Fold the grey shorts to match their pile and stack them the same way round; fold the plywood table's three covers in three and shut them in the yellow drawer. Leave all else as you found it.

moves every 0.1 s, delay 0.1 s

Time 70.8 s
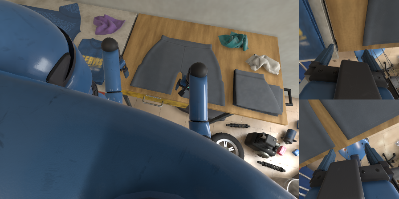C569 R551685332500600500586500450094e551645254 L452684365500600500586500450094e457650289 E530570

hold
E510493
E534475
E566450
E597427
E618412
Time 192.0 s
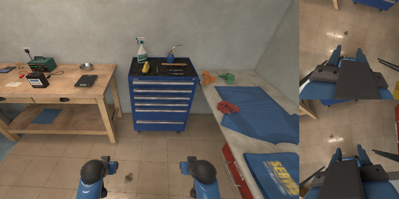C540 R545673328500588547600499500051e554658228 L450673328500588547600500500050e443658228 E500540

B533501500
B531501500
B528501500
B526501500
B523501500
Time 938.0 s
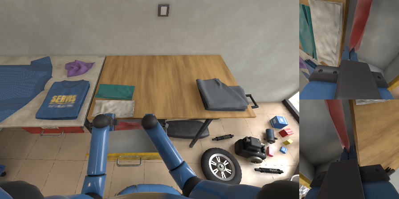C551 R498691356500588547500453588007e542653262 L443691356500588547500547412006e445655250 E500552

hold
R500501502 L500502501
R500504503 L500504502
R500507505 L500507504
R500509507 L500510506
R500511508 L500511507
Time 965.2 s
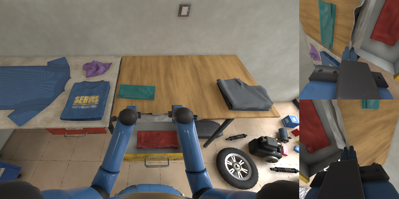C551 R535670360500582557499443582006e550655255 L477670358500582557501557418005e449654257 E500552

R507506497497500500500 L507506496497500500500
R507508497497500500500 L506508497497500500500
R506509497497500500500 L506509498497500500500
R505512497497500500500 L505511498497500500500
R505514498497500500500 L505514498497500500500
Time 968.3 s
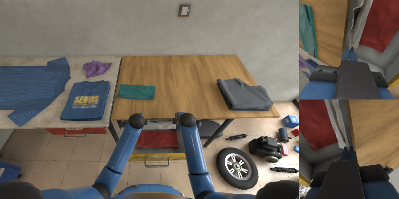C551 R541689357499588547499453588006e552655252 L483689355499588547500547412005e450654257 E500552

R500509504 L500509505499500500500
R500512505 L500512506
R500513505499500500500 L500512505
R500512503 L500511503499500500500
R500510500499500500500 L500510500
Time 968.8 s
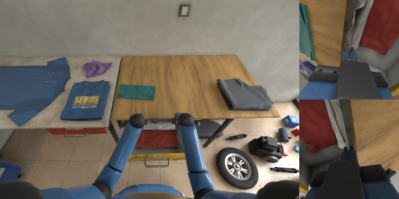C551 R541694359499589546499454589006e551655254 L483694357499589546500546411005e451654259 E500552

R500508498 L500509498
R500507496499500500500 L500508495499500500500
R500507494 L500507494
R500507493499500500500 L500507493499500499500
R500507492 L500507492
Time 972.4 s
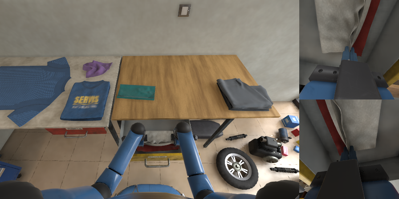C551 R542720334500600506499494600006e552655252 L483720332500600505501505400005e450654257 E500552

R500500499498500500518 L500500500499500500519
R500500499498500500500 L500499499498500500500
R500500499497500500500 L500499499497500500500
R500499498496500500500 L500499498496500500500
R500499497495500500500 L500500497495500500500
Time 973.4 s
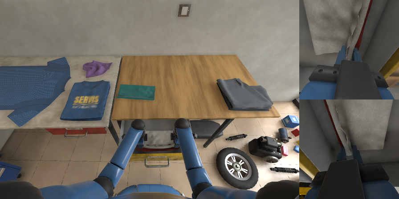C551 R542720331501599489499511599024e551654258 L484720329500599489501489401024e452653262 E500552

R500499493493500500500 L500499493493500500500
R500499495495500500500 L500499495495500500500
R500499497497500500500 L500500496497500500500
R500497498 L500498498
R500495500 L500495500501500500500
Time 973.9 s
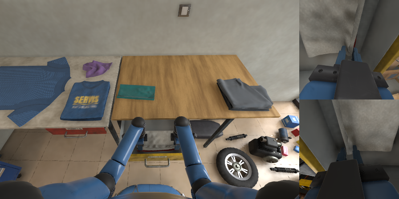C551 R542720327500598478499522598024e551654261 L483720326500598478501478402024e453653265 E500552

R500492502502500500500 L500491502502500500500
R500488503504500500500 L500488502503500500500
R500485503504500500500 L500485503504500500500
R500484504505500500500 L500484504505500500500
R500484505505500500500 L500483505506500500500
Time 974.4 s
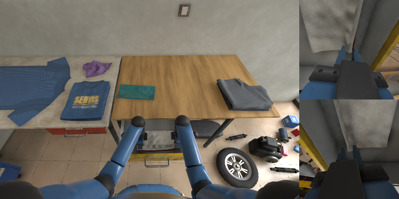C551 R542715328500598483499517598024e551654259 L483715327500598483501483402024e452653263 E500552

R500484504505500500497 L500484505506500500497
R500483505506500500500 L500484505506500500500
R500483506507500500495 L500483506506500500496
R500482507508500500500 L500482507507500500500
R500481508509500500500 L500481508509500500497
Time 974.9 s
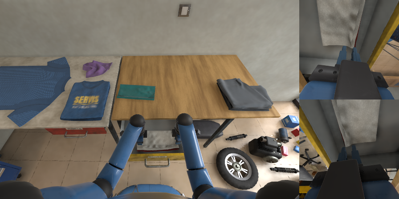C551 R542704332500600496499504600019e551655255 L484704330500600496501496400020e451654260 E500552

R499480509509500500500 L500480509510500500500
R499479510510500500495 L500480510510500500500
R500480511510500500500 L500480511510500501500
R500481512510500500500 L500481512509500500495
R500483513509500500500 L500482513509500500500
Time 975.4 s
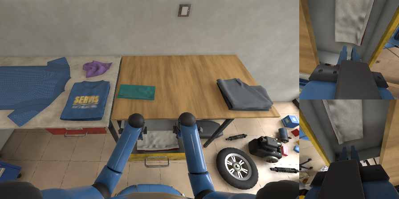C551 R542693337500599515499485599014e552655252 L484693336500599515501515401012e450654257 E500552

R500484514509500500495 L500484514509500500500
R500484517509500500500 L500485517509500500500
R500485521508500500500 L499485521509500500496
R500486525508500500500 L499485525509500500500
R500486528509500500500 L500485529509500500500
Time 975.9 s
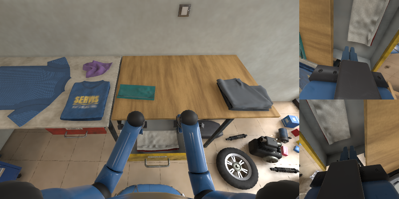C551 R541685346500596530499470596009e551655254 L483685344500595530501530405005e451654259 E500552

R500487528508500500500 L500487528508500501500
R500489526507500500491 L500489526507500500495
R500491520506500500500 L500492520505500500500
R500494513504500500500 L500494512503500500500
R500497506 L500497505502500500500
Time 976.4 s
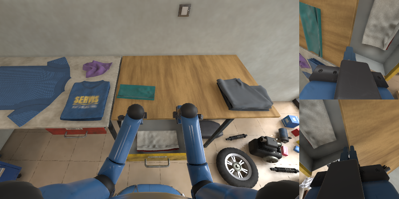C551 R541679360500590543499457590009e551654261 L483679358500591542500542409000e453653265 E500552

hold
L500500500
hold
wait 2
R498500502 L498500502
R496500504 L497500505
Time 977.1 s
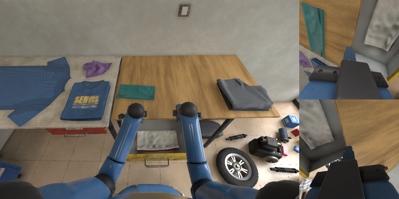C551 R541678362500590544499456590000e550654262 L483678360500590544500544410000e453653266 E500552

R494500508 L494500510
R491501513500501500500 L492501514
R488502517 L489501518500501500500
R486502520501501500500 L487501522
R484502523 L485502525501501500500
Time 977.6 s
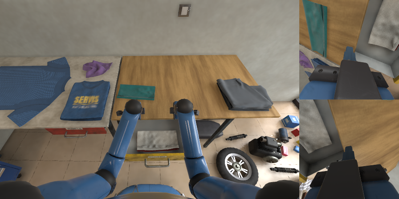C551 R537678368500590544500456590000e549653267 L479679367500590544500544410000e453652270 E500552

R483501525500501500500 L484502527
R481501527 L482502530501501500500
R479502529501501500500 L481502532501502500500
R479502529501502500500 L480502533
R478502530 L480501534501501500500
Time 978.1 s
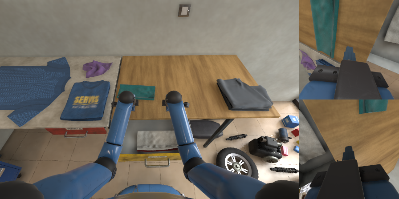C551 R526680384502589545502455589000e543646284 L469680384501589545497545411000e452647284 E500552

R478502531501501501500 L480501534501501500500
R479502531 L480502534501501500500
R479502530501501500500 L480502533501502500500
R479501529501502500500 L481502531
R480501527 L482501530501501500500
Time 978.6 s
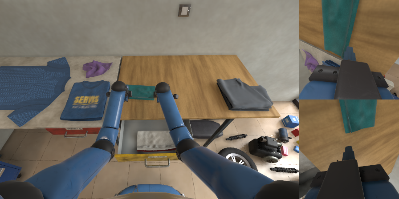C551 R515681399502589545504455589000e537638297 L459682402503589546495546411000e449640296 E500552

R482501525501501500500 L484501528
R484501524 L485501526501501500500
R485501521501501500500 L487501523
R488501517 L488500519
R490500514 L491500514501501500500
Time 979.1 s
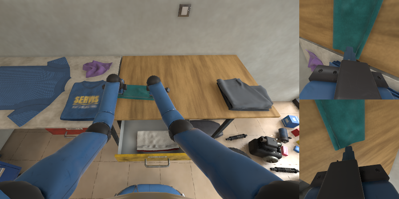C551 R505683413504589546506454588000e529623311 L450683417504589546494546412000e446628310 E500552

R493500509 L494500510
R496499505 L496500506
hold
L500499500
hold
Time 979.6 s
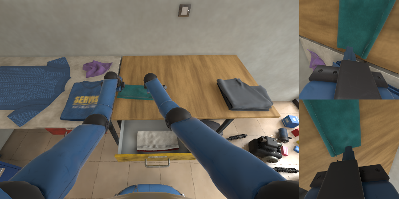C551 R502683418504588547507453588000e526614317 L447683422504588547493547412000e444623315 E500552

R500500500
hold
hold
R500501500501500500500 L500501500
R500504500 L500504501501500500500
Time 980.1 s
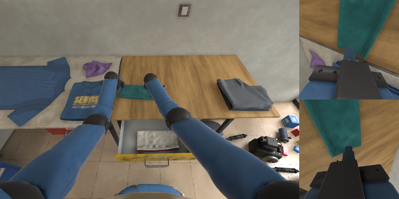C551 R502683418504588547507453588000e526614317 L447683422504588547493547412000e444623315 E500552

R500507500502500500500 L500506501502500500500
R500509500503500500500 L500509501503500500500
R500511500503500500500 L500511501503500500500
R500511500503500500500 L500511501503500500500
R500510500503500500500 L500510501503500500500
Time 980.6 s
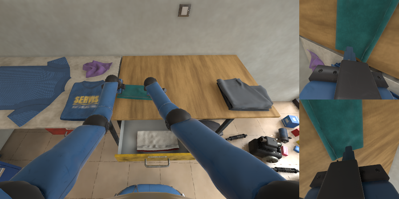C551 R502688418504586551507449586000e526615317 L447688423504586551493551414000e444624315 E500552

R500510500503500500500 L500510501503500500500
R500507500 L500508501
R500504501502500499500 L500504500502500500500
L500501500
R500501499
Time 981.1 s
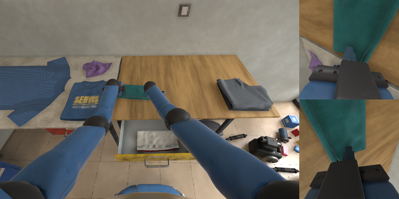C551 R502692419504584554506445584000e526615317 L447692424504584554493555417000e444624314 E500552

R501500498 L501499498
R502500496 L502500496
R503500494 L503500494
R503500492 L503500491500499500500
R504500490 L504500488
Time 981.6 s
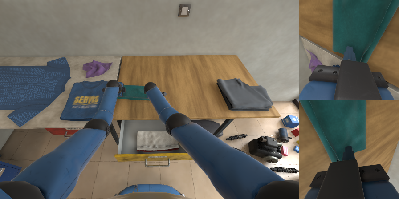C551 R503692416504584555506445583000e527621312 L448692421504584555494555417000e445628310 E500552

R505500488500499500500 L505500486
R506500487 L505500486500499499500
R505500487500499500500 L505500486
R505500488 L505500486500499500500
R505500489500499500500 L505500486
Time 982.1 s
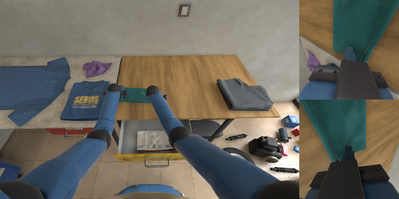C551 R505692409503584555505445584000e531632303 L450692413503584555495555417000e446636302 E500552

R504500490 L504500488
R504500491 L503500490
R503500493 L503500493500499500500
R501500496 L502500495
hold
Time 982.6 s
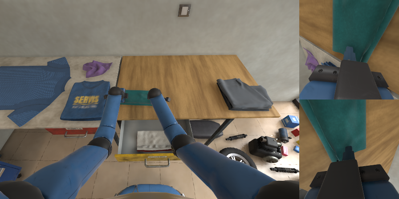C551 R507692405503584555504445584000e533636299 L452692409503584555496555417000e447639297 E500552

R500500500
hold
L500500500
hold
R501500499 L500500499
R501500498500499500500 L501500498
R501500496 L502500495
R502500494 L502500493
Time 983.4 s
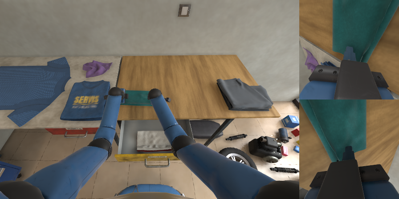C551 R507692405503584555504445584000e533636298 L452692408503584555496555417000e447640296 E500552

R503500492 L503500491
R504500490 L504500490499499500500
R504500490500499500500 L504500488
R505500489 L504500487
R505500488 L505500486500499500500
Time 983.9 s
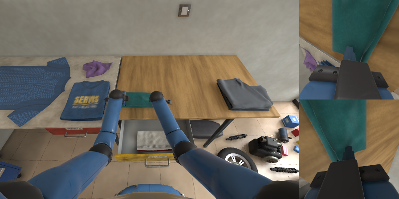C551 R509692400502584555503445584000e535640293 L454692402502584554497554416000e447643291 E500552

R505501486500499500500 L505500484
R505500486 L505500484500499500500
R506500485500499500500 L506500483
R506500485 L507500483500499500500
R506500485499499500500 L506500483
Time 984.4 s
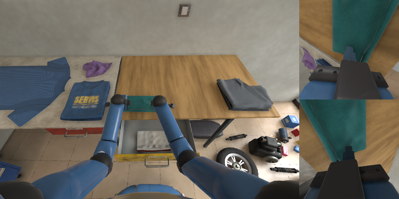C551 R512692392501583555502445583000e538645285 L457692393501584554498554416000e448647283 E500552

R506500485 L506500482500499500500
R506500485500499500500 L506500482
R506500485 L506500483500499500500
R506500485500499500500 L506500483
R506501486 L506501483500499500500
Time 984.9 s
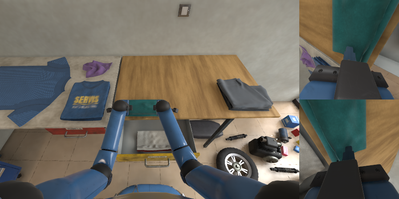C551 R516692383500584555500445584000e542649277 L461692383500584555500555416000e449651274 E500552

R506501486500499500500 L505500485
R505500487 L504500486500499500500
R504500488500499500500 L504501486
R504500490 L505500488
R504500491 L504500489
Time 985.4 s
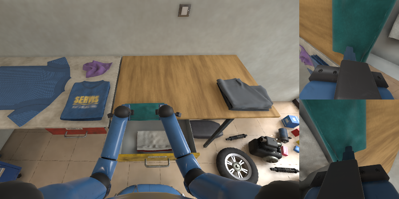C551 R518692376499584555498445584000e544652269 L463692375499584555501555416000e448653266 E500552

R503500492 L503500492500499500500
R503501494 L502500493
R502500496500499500500 L502500495
L501500497
hold
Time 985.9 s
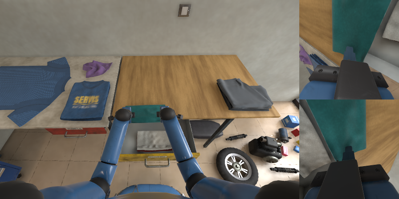C551 R520692373499584555498445584000e546653265 L465692371499584555502555416000e448654262 E500552

R500500499
R500496499 L500496500
R500492499501501500500 L500492499501500500500
R500487498503501500500 L500487498503501500500
R500484496504501500500 L500484496504501500500
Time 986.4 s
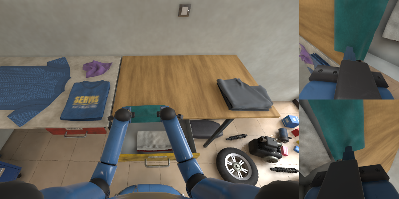C551 R520689372499583556498444583000e546653264 L465689370499582557501557418000e448654260 E500552

R500484496505501500500 L500485495505501500500
R500488496505501500514 L500488495505501500514
R500493494505500500508 L500492495505500500508
R500496493506500500514 L500496494506500500514
R501497492507500500500 L500497492506500500500
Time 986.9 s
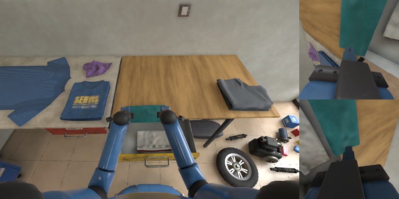C551 R520683370500577563499437577000e547654260 L465683368499577564501564423009e447655255 E500552

R502497490507500500518 L500497490507500500507
R502497488508500500500 L500498489508500500500
R502498487508500500513 L499498489508500500507
R502498486508500500500 L499498489508500500500
R502498487508500500506 L500499489508500500507
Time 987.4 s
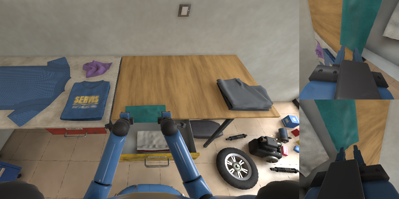C551 R521682363500567574499426567028e551655249 L464682362499567574500574433028e444655244 E500552

R502500489507500500500 L500499489508500500500
R502500490507500500504 L499500490507500500504
R501502490508500500500 L499502491507500500500
R500504490508500500503 L500504490508500500503
R500507491508500500500 L500507490508500500500
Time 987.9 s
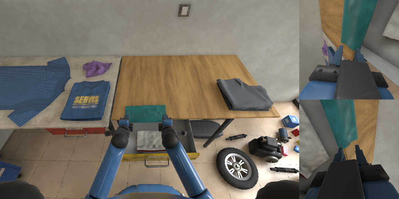C551 R522682357500556583499417556041e556655238 L464682357499556583500583444042e441654233 E500552

R501510491508500500504 L500509491508500500503
R500511491508500500500 L500511491508500500500
R500512491508500500503 L500513491508500500504
R500511493507500500500 L500511493507500500500
R500510494506500500503 L500510494506500500503
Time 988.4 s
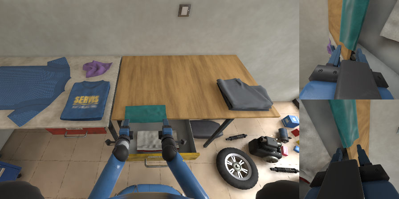C551 R522688352500543591499409543048e561653231 L464688352499543590500590457049e437652225 E500552

R500508495504500500500 L501508495504500500500
R499506496502499500500 L501506497502500500500
L500502499501500500500
L500501499
hold
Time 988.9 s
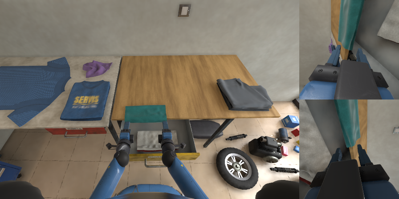C551 R522691350499538593499407538051e563653229 L465691350499537593500593463052e435652223 E500552

hold
hold
hold
L499499501
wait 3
R500502503500500500503 L499502502500500500503
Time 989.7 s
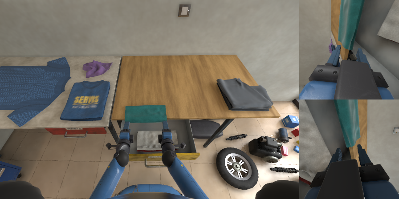C551 R522691350499538593499407538051e563653229 L464691350499538593500593462052e436652223 E500552

R501504506500501500505 L499504505500500500504
R501506509 L499506508
R500507511500500500507 L499507510500500500506
R500506512 L499506511
R501505511 L499505511
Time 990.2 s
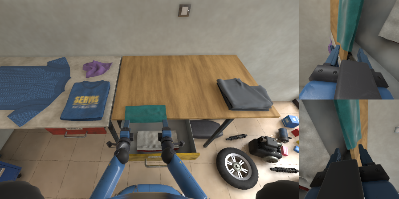C551 R522694355500538593499407538058e560654233 L464695354500538593500593462058e438653227 E500552

R500503510 L500503510
R500501510 L500501509
R500500510 L500500509
R500500510 L500500510
R500500510 L500500510
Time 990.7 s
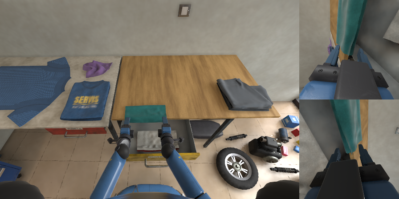C551 R522695361500538593499407538058e557655236 L464696359500538593500593462058e440654231 E500552

R500500510 L500500510
R500500509 L500501509
R500500508 L500500508
R500500507 L500499507
R500500506 L500500506
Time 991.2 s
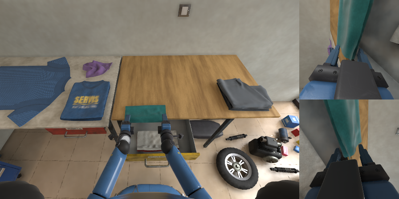C551 R522695366500537593499407537058e555655240 L464696365500537593500593463058e442655236 E500552

R500500504 L500500505
R500500503500500500492 L500500503500500500493
R500499501
R500499499500500500485 L500498499500500500485
R500498499
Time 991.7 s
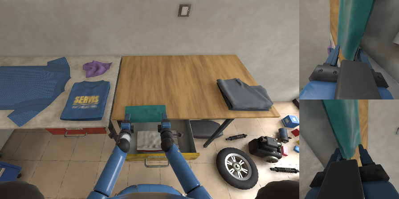C551 R522696368500538593499407538044e554655242 L464696366499538593500593462044e442655237 E500552

R500497499500500500492 L500498499500500500492
R500497498 L500497499
R500498498500500500492 L500495499501500500492
R500499499
R500498499500500500490 L500498500500500500493
